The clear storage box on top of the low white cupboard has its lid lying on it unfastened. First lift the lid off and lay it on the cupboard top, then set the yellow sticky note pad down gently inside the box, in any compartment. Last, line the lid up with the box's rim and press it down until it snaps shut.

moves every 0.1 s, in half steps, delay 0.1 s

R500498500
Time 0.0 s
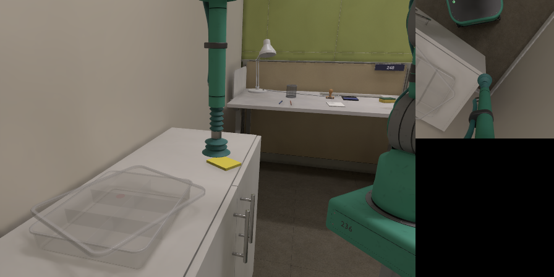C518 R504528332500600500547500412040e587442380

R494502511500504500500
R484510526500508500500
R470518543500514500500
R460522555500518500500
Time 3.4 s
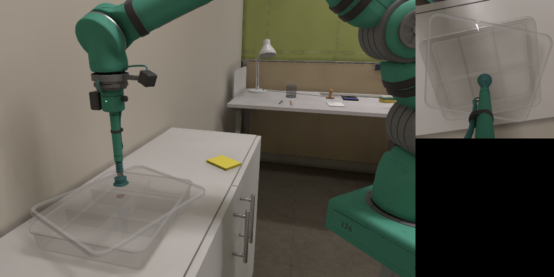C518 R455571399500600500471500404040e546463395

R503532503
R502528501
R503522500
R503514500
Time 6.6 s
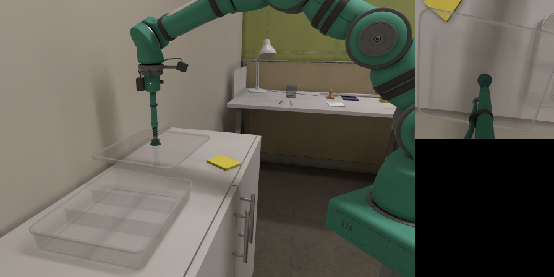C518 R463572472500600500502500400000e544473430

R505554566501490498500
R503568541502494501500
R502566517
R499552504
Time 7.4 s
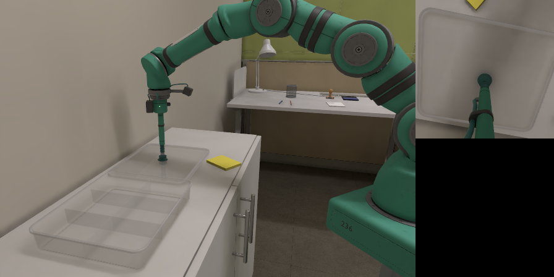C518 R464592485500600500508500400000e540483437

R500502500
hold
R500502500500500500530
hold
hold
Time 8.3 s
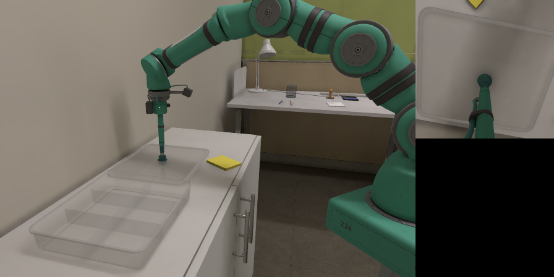C518 R464592485500600500508500400040e541483437

R501484498500502500500
R504468498500506500500
R517452498500514500500
R537448499500522500500
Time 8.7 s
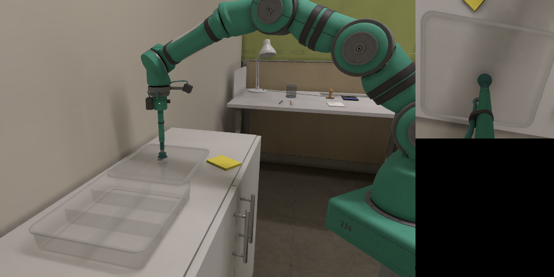C518 R466587485500600500503500400040e543479436

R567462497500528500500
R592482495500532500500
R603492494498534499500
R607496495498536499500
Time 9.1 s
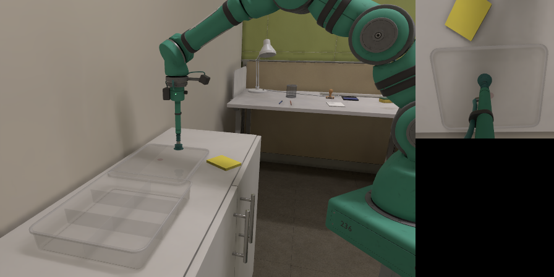C518 R481582485499600500482500402040e552470433

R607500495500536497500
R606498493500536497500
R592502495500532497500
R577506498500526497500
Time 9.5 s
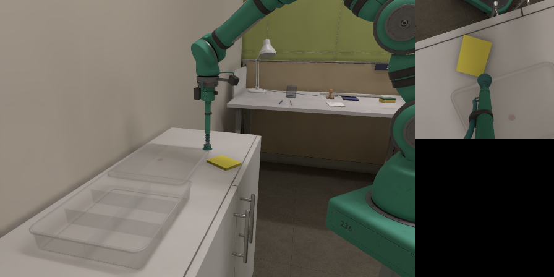C518 R504582484499600500456500410040e566459429

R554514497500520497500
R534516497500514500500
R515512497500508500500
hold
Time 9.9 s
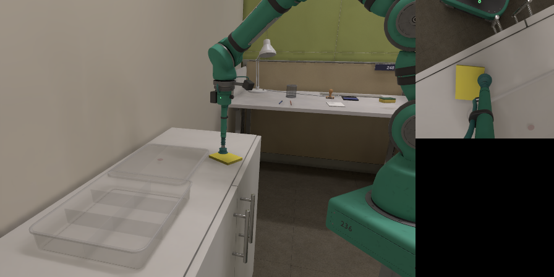C518 R515585484499600500444500417040e573456428

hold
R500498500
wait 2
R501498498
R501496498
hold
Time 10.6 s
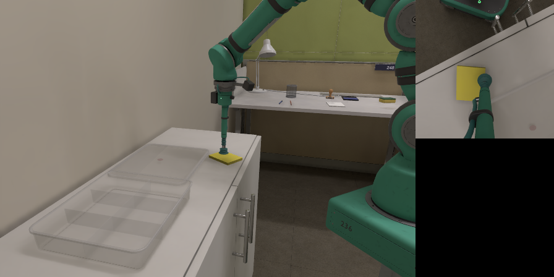C518 R515585484500600500444500417040e573456428

hold
hold
R504500514500500500460
R507500529
R509506543
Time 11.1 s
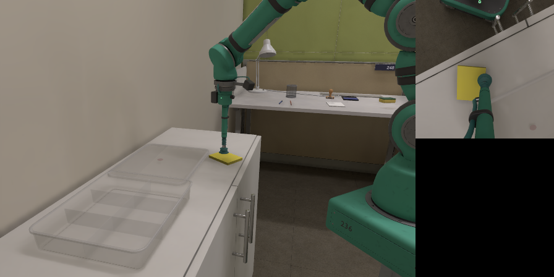C518 R515585485500600500444500417040e573456428

R509514546500498500500
R508526532
R505528517
R501524506
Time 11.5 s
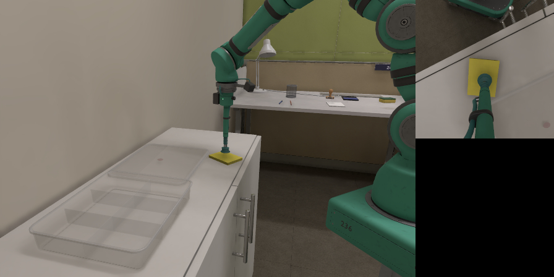C518 R517589494500600499444499417000e571461435

R499514502
R501506498
hold
hold
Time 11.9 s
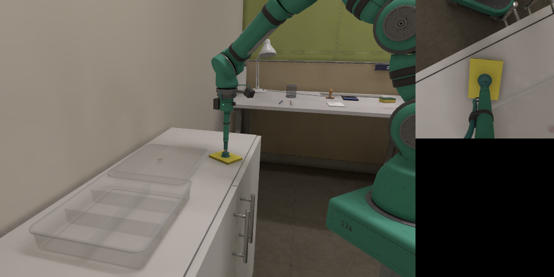C518 R517592494500600500444500417000e571461436

R497500500
hold
hold
hold
R497500500
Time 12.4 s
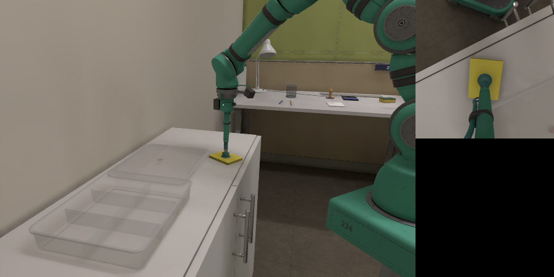C518 R517592494500600500444500417000e570461436

hold
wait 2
R500486500
R497472497
R490456487500496500500
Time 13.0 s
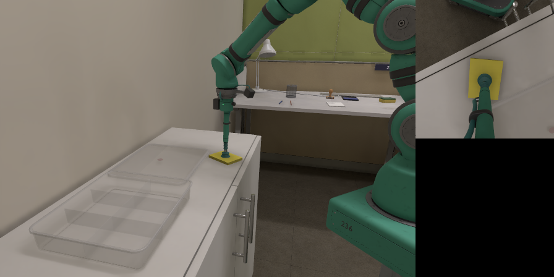C518 R517590494500600500444500417000e571460435

R484450469500492500500
R469454443498488499500
R458464419498486499500
R451468408498484499500
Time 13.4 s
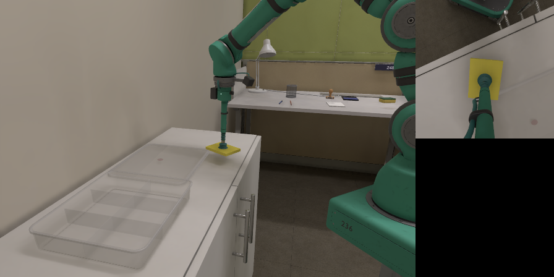C518 R513582487500600500449500414000e572456429

R451470406498484499500
R449474407498484499500
R449476407499484502500
R451482406499484502500
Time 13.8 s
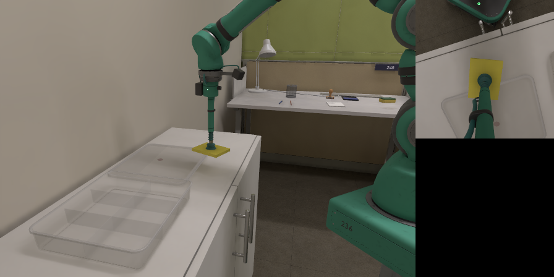C518 R501574464501600501462501408000e572452416

R449488404497484500500
R448494406497484500500
R448498406497484500500
R449500404499484502500
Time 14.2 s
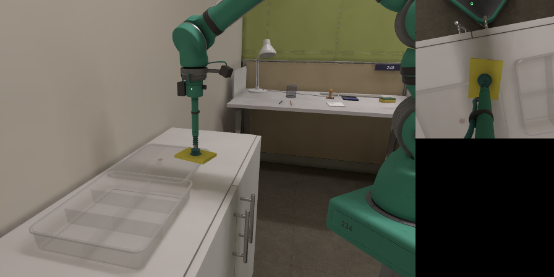C518 R492572445501600501472501404000e569451411

R449500404499484502500
R449500404497484500500
R449500404497484500500
R449502404499484502500
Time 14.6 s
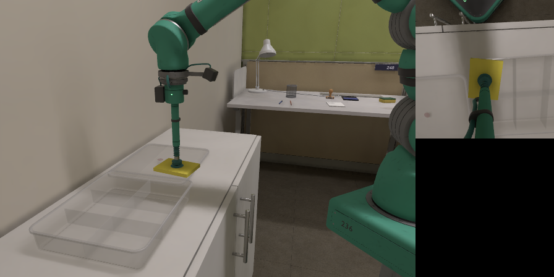C518 R481572424501600501484501401000e564453404

R448500406499484502500
R455504417497486500500
R465508433497490500500
R475514454499492502500
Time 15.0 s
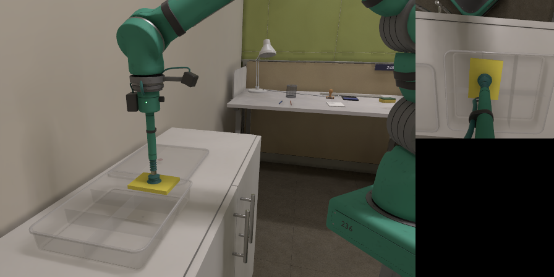C518 R470573401501600501497501400000e556457395

R483518473
R493512489
hold
hold
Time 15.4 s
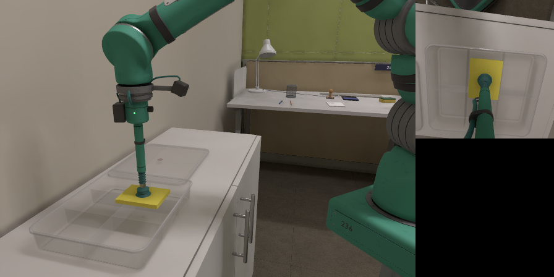C518 R467576396500600500499500400000e554458394

hold
R499516502
R499532502
R499546502
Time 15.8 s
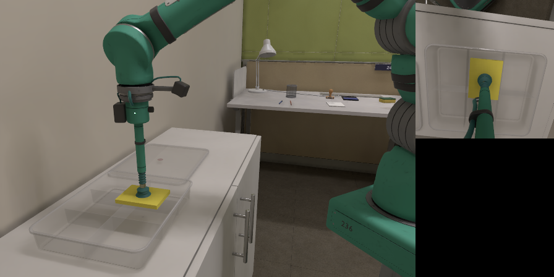C518 R467577396500600500499500400000e553459394

R500552500
R500548500
R498538499
R500526500
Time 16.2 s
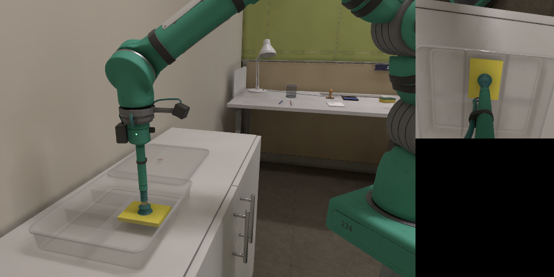C518 R467587396500600500499500400000e550462394

R500516500
R497506500
hold
hold
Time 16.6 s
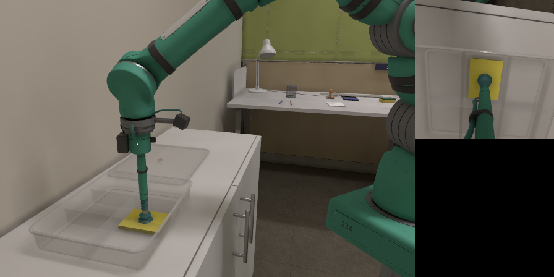C518 R467592396500600500499500400000e548464394

R500500500
hold
hold
R499500502500500500530
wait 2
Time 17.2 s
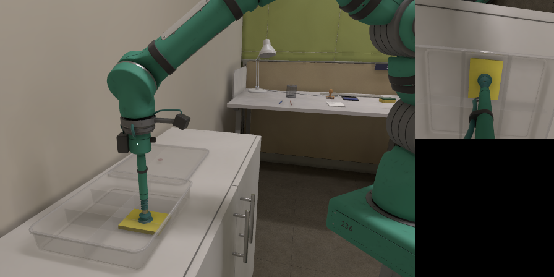C518 R467592396500600500499500400000e548464394

R498500499
hold
hold
R502492501
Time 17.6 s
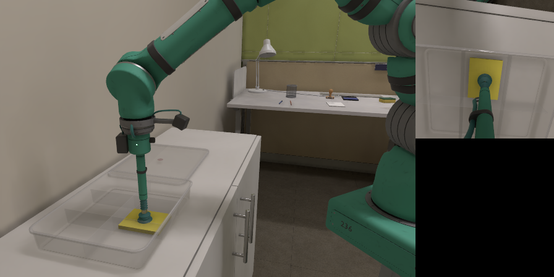C518 R467592396500600500499500400040e548464394

R502476501
R502456501
R500438503500502500500
R500436526500506500500
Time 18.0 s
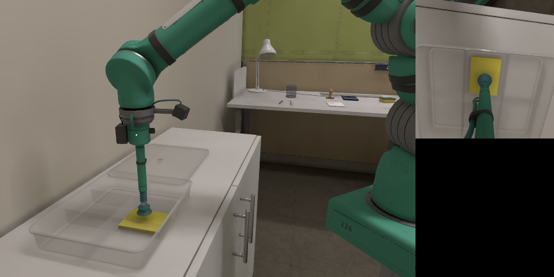C518 R467585396500600500499500400040e550462394

R499444561500508500500
R499464590498508499500
R499484602501508498500
R498496607501508498500
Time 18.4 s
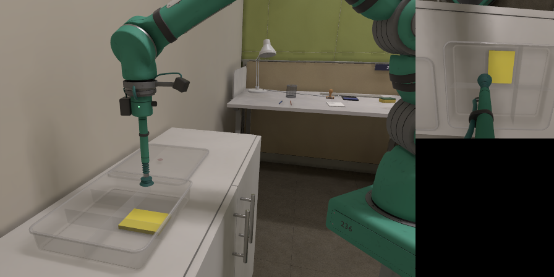C518 R466575411500600499493499400040e554459399

R498498607500508500500
R497500608502508501500
R500498608503508500500
R498498607503508500500
